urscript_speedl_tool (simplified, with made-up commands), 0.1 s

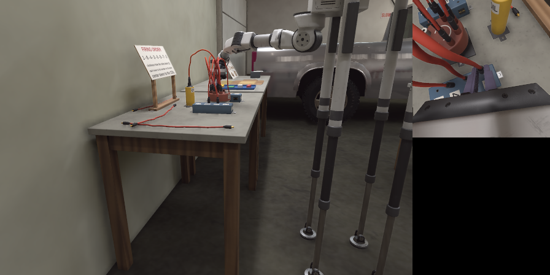R 44 205 1688, -29 74 -60, -91 0 42, 14. Base. Camera 1102, -1 31 95, 100 3 0

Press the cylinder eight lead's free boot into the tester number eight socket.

speedl(in_tool([-0.003, 0.004, 0.005, 0.00, 0.00, 0.00]), a=5)
rq_move(255)
set_base([0.000, 0.000, 0.00])
